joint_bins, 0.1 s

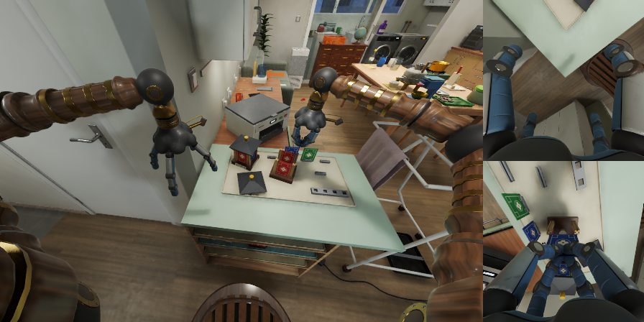R joints 46 94 -85 92 95 -93 -67, 741 -253 247, 1 4 -100, -40 92 3, 2, tips 0 -11 177, 11 -1 177, -1 11 177, -11 0 178. L joints 60 98 -76 129 105 -95 160, 515 232 297, 0 0 -100, 0 -100 0, 195, tips 0 110 179, 110 0 179, 0 -110 179, -110 0 179. Torso joints 262. Base. Camera 119 4 729, 71 3 -71, 5 -100 0

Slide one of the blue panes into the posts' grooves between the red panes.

128 127 127 128 127 128 127 0 128 128 128 128 128 128 129 128 128 128 127 127 128 128 128 128 128 128 128 255 128 128 128 128 128 128 128 128 128 128 128 128 128 128 128 128
